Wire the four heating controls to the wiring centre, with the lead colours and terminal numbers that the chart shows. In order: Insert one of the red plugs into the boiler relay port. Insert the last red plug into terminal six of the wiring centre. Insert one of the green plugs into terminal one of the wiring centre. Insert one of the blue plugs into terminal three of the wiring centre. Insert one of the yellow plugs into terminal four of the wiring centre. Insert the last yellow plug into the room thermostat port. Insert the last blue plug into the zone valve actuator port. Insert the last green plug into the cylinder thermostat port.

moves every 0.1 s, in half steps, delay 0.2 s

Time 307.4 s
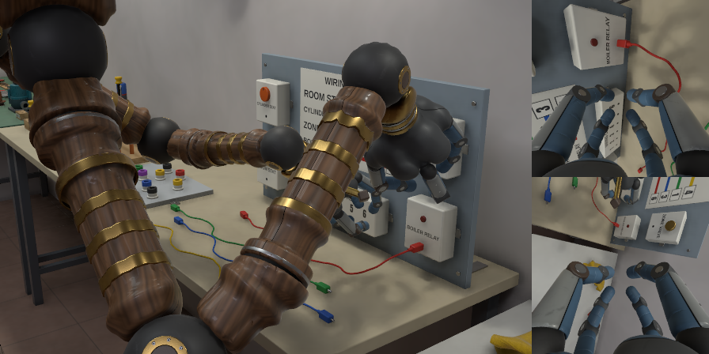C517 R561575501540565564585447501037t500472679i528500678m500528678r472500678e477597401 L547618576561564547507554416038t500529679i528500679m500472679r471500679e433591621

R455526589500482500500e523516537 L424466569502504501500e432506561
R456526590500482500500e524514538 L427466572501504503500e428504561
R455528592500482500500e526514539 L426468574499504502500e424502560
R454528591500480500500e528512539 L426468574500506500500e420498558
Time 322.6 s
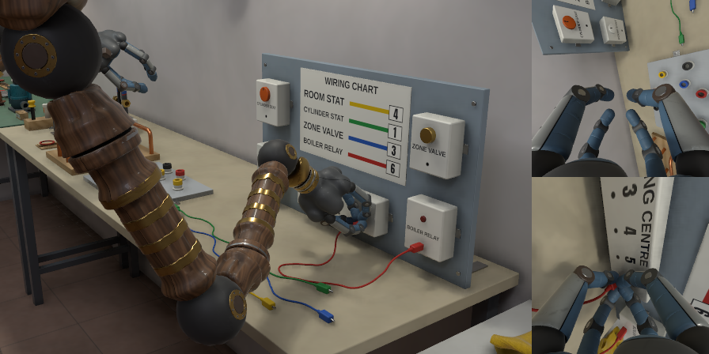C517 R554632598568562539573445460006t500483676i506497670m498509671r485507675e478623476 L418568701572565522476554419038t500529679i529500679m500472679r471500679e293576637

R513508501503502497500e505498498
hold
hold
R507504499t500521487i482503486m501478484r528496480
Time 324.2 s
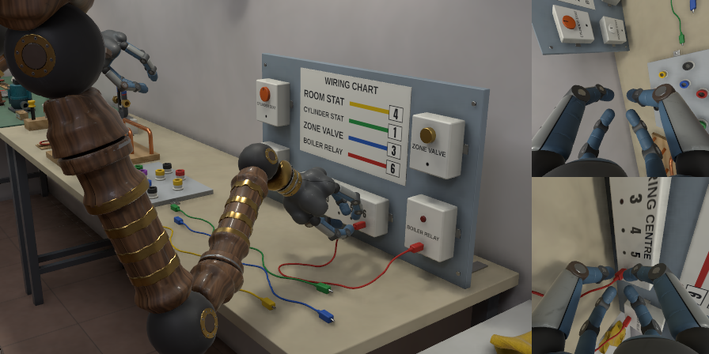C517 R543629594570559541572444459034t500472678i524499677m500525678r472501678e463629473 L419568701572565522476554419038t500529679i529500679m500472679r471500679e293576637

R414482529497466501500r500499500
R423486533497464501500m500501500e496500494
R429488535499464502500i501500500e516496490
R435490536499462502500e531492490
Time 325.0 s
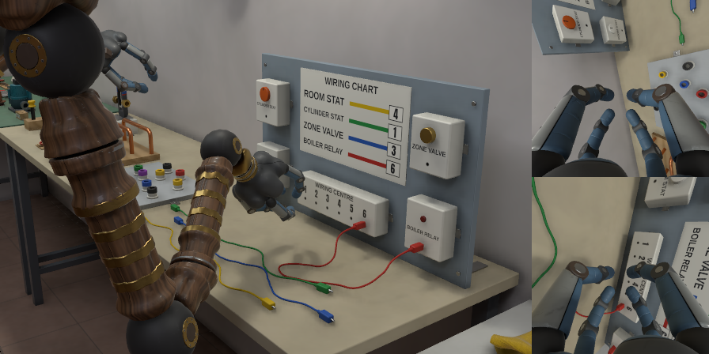C517 R509623609543561567582443500037t500472678i529500679m500529679r471500679e464629471 L419568701572565522476554419038t500529679i529500679m500472679r471500679e293576637

R447494539499460502500e568474505
R448496540499460502500e570472510
R450496541500462500500e569468517
R450496541500462500500
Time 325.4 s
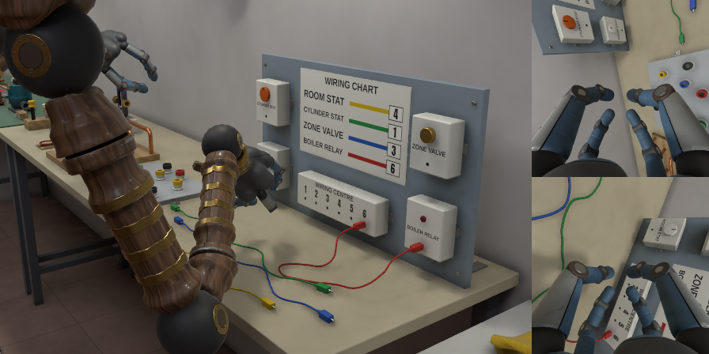C517 R496622618522562575579444524037t500472678i529500679m500529679r471500679e477624472 L419568701572565522476554419038t500529679i529500679m500472679r471500679e293576637

R450496541499462502500
R449496543499462502500
R449498545499460502500
R448498546499462502500e565450550
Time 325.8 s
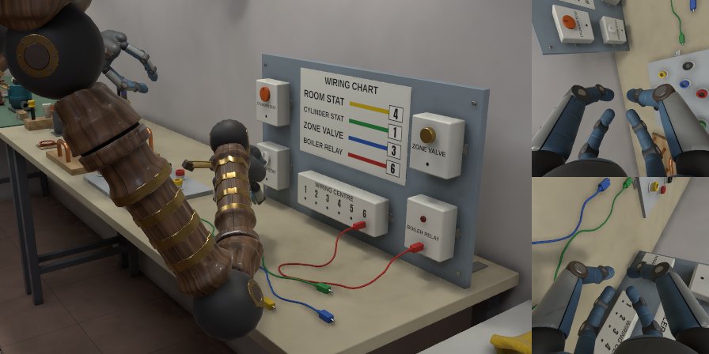C517 R484622627501563577570444545037t500472678i529500679m500529679r471500679e490616478 L419568701572565522476554419038t500529679i529500679m500472679r471500679e293576637

R447500548497462501500
R445502552497462501500
R444502555499462502500
R440504558502464501500
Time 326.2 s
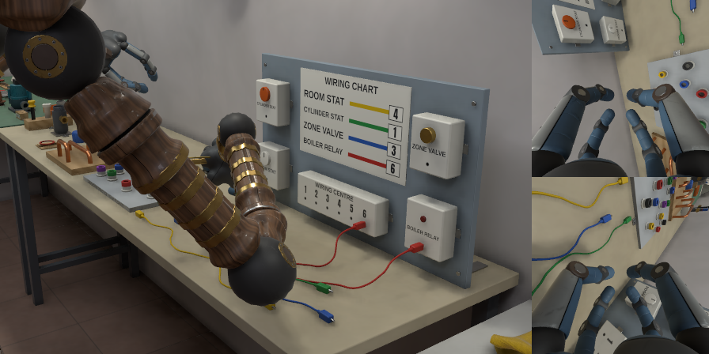C517 R471622638479565573554446564037t500472678i529500679m500529679r471500679e502606490 L419568701572565522476554419038t500529679i529500679m500472679r471500679e293576637

R439508560500466500500e518450585
R444512555499470502500e509454581
R454514547499478502500e495468568
R468520531502488501500e488486545
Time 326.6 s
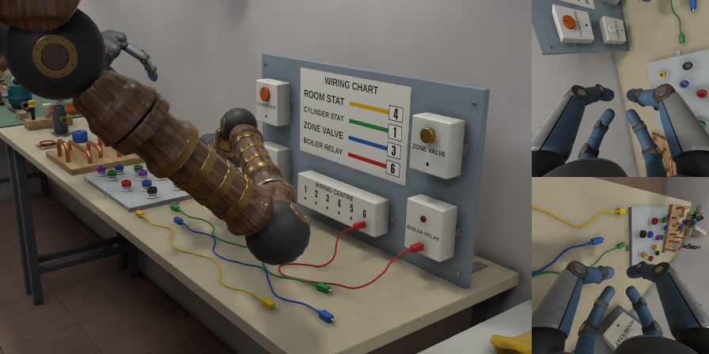C517 R458624651460566564535447577037t500472678i529500679m500529679r471500679e506596507 L419568701572565522476554419038t500529679i529500679m500472679r471500679e293576637

R480520519e488498525
R490512507e491502514
R496502498500500500500e496500509
R501498498
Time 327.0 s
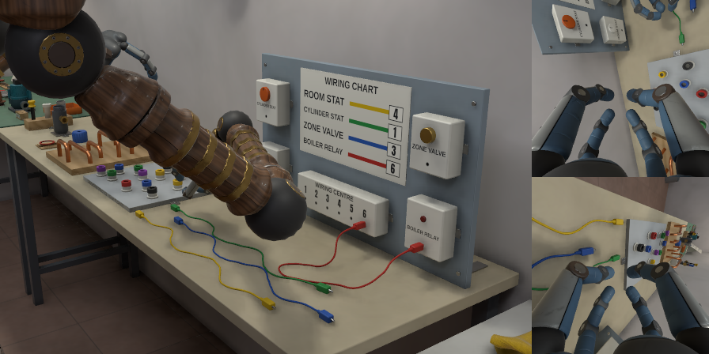C517 R451629657455565560529447580037t500472678i529500679m500529679r471500679e504595513 L419568701572565522476554419038t500529679i529500679m500472679r471500679e293576637

hold
hold
hold
R502496496
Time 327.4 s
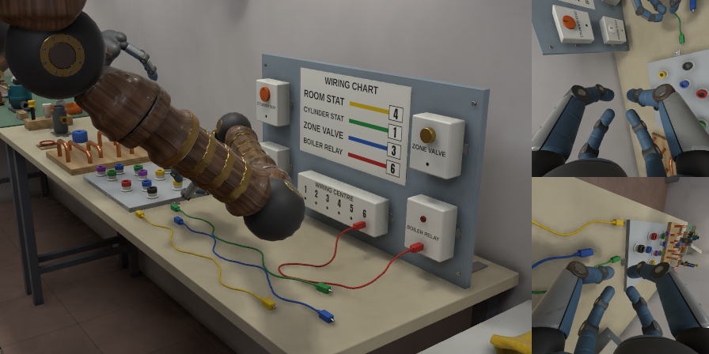C517 R451629658455566560529447580037t500472678i529500679m500529679r471500679e504595513 L419568701572565522476554419038t500529679i529500679m500472679r471500679e293576637

R502494496
hold
hold
hold
R487516514
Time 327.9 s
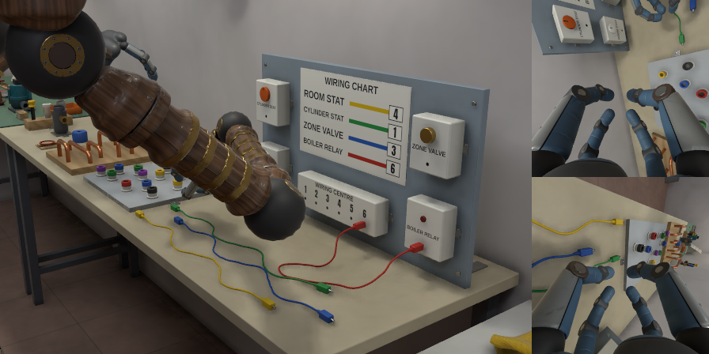C517 R451629657455566560529447580037t500472678i529500679m500529679r471500679e504594513 L419568701572565522476554419038t500529679i529500679m500472679r471500679e293576637

R473534529
R465546539501498498500
R463552542
R464550541
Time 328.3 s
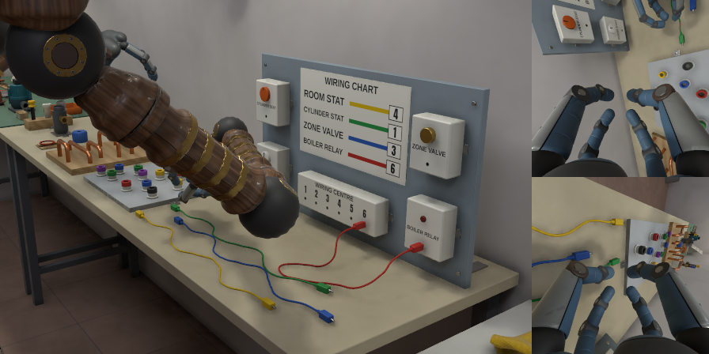C517 R447635663454566560528447580037t500472678i529500679m500529679r471500679e500595519 L419568701572565522476554419038t500529679i529500679m500472679r471500679e293576637

R468542536e470496541
R477530527e478494534
R483520518e481496527
R488512512e485496519
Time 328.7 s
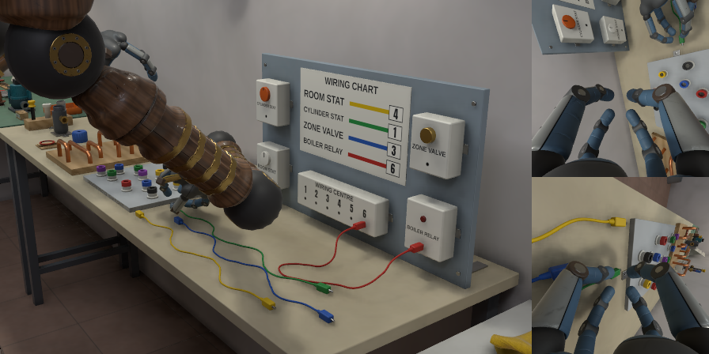C517 R440645672454566560528447580037t500472678i529500679m500529679r471500679e493594527 L419568701572565522476554419038t500529679i529500679m500472679r471500679e293576637

R493508506t500502501i498500500m500498500r503500500
R497504501t500507501i495500500m500495500r505500500
R497502497t500504500r505500500
R500502496t500506500i495500500m500495500r505500500
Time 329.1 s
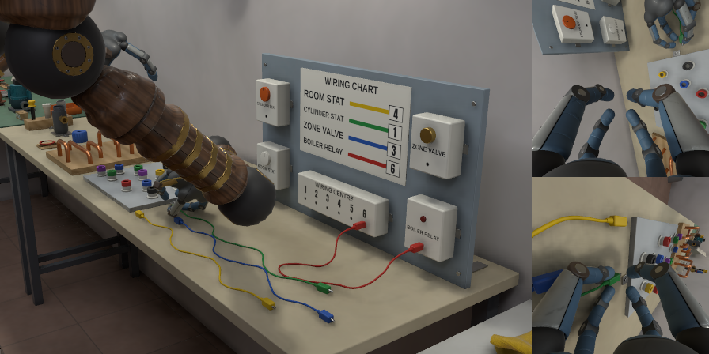C517 R439647674454566560528447580033t500474679i527500679m500527679r474500679e491594529 L419568701572565522476554419038t500529679i529500679m500472679r471500679e293576637

R503502495i495500500m500495500r505500500
Rt500501500i498500500m500498500r501500500
R500502496t500502498i497500498m500497498r505499497
R500502496
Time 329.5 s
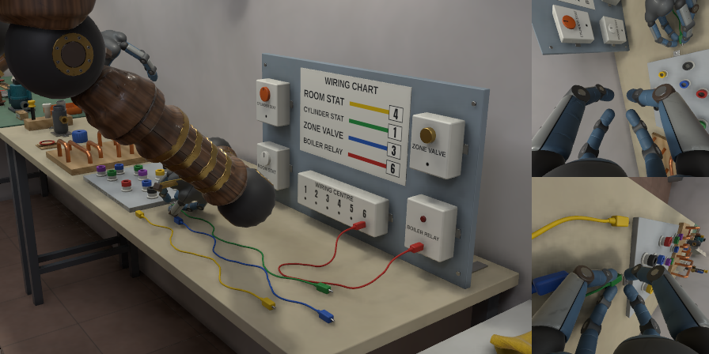C517 R439648674455566560528447580023t500479679i522500679m500522679r478501680e491595529 L419568701572565522476554419038t500529679i529500679m500472679r471500679e293576637

R500500496t500503498i496500498m500496498r506498497
R500492496t500503499r505497498
R500484496
R499470497
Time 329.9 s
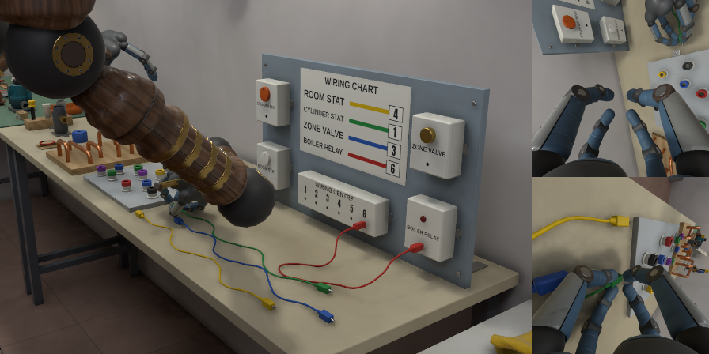C517 R439648673455566560528447580018t500480678i518500677m500518677r479502678e492594529 L419568701572565522476554419038t500529679i529500679m500472679r471500679e293576637

R499462497
R499460497
R499466497
R499480497
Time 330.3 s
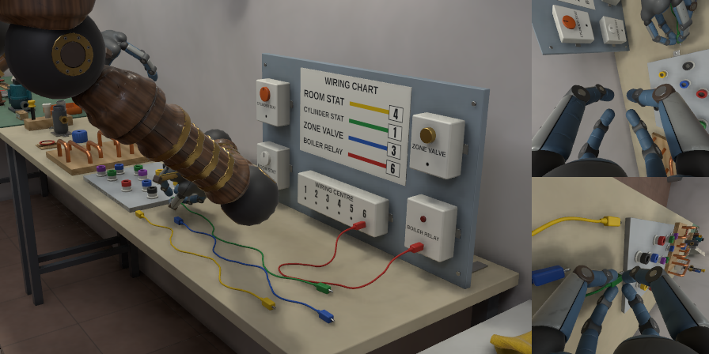C517 R439641673455566560528446580017t500480679i517500676m500517676r479502678e493593529 L419568701572565522476554419038t500529679i529500679m500472679r471500679e293576637

R499490497
hold
hold
R513486486502504501500e511498490
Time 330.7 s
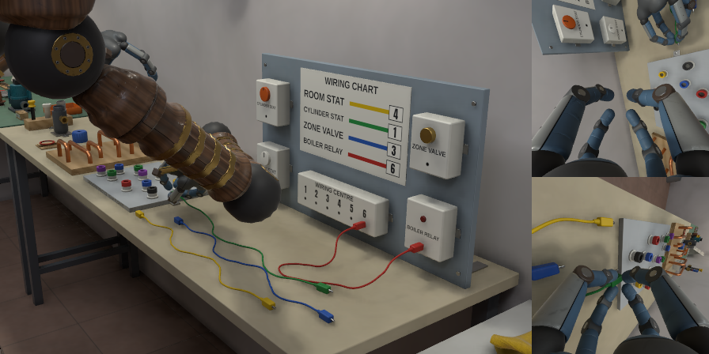C517 R439638673455566560528447580017t500480679i517500676m500517676r479502678e494592529 L419568701572565522476554419038t500529679i529500679m500472679r471500679e293576637

R527474475502512501500
R537472462500522500500
R540476452500528500500
R540478450500532500500
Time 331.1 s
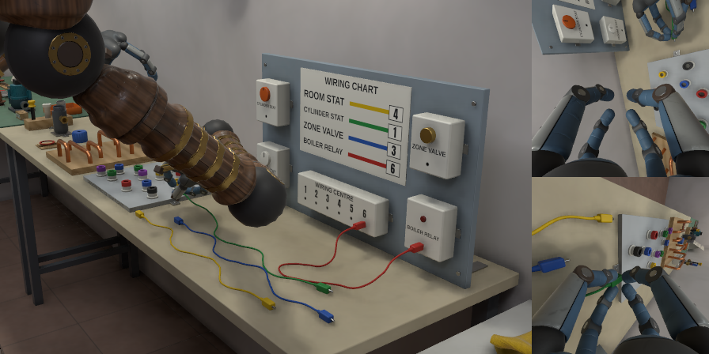C517 R444635669460565564535446577017t500480679i517500676m500517676r479502678e497595522 L419568701572565522476554419038t500529679i529500679m500472679r471500679e293576637

R538484451500534500500r505496498
R537488453500536500500e481542450
R536492455500536500500e476540456
R534494459500536500500e467540461
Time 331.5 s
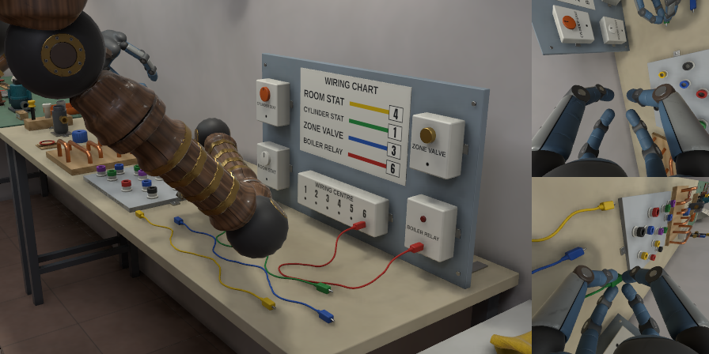C517 R454631659477565573554446565018t500480679i517500676m500517676r479502679e495604508 L419568701572565522476554419038t500529679i529500679m500472679r471500679e293576637

R534494460500536500500e460540466
R534494460501538498500e459538474
R535496461499538497500e459534479
R534498465498536499500e457528484
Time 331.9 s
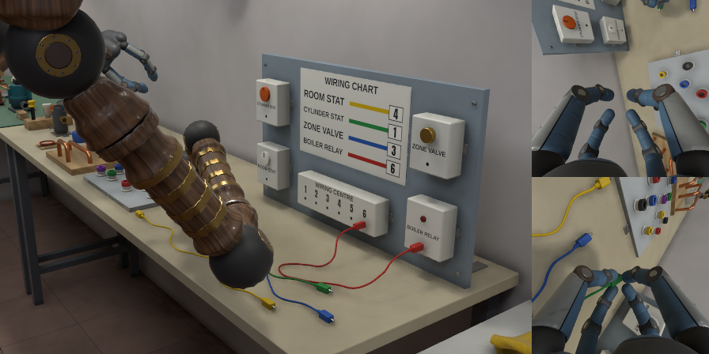C517 R463629651498564576569446548018t500480679i517500676m500517676r479502679e488613499 L419568701572565522476554419038t500529679i529500679m500472679r471500679e293576637

R536500466500536500500e459524488
R536500466500538500500
R537498467501538498500
R537500468499536497500
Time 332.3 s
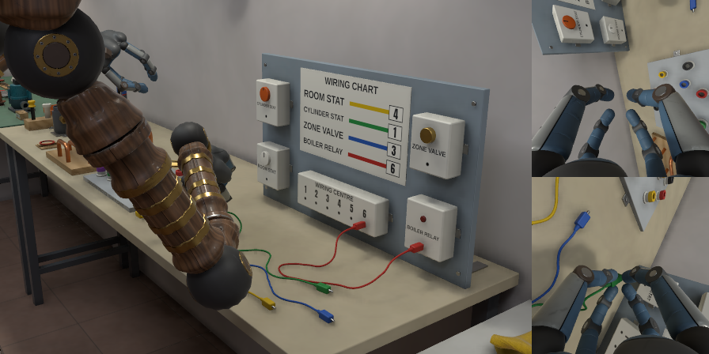C517 R471629643518565574580447527018t500480679i517500676m500517676r479502679e478619495 L419568701572565522476554419038t500529679i529500679m500472679r471500679e293576637

R538502471498536499500
R541502473500538500500
R543502474501538498500e491500514
R546502477499536497500
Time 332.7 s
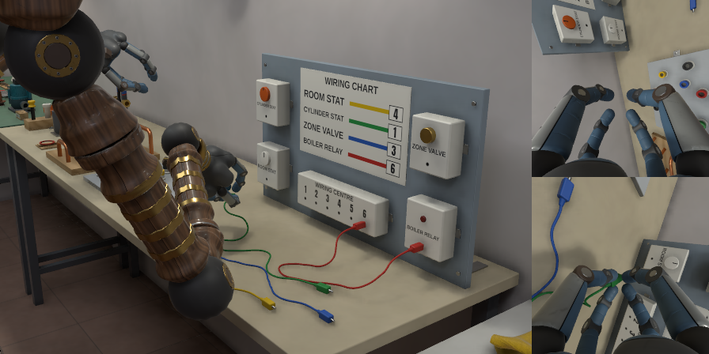C517 R481629637538565566584447504018t500480679i517500676m500517676r479502679e472623495 L419568701572565522476554419038t500529679i529500679m500472679r471500679e293576637

R549502479498536499500
R554504483500536500500
R558504489501536498500
R562504495501536498500
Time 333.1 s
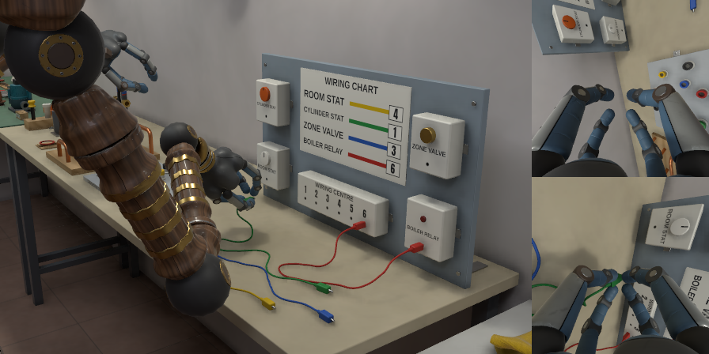C517 R493630633554565554582446481018t500480679i517500676m500517676r479502679e472622499 L419568701572565522476554419038t500529679i529500679m500472679r471500679e293576637

R565504503500532500500
R563504511500524500500e530470540
R559504516500516500500e531472534
R545502516e523478526
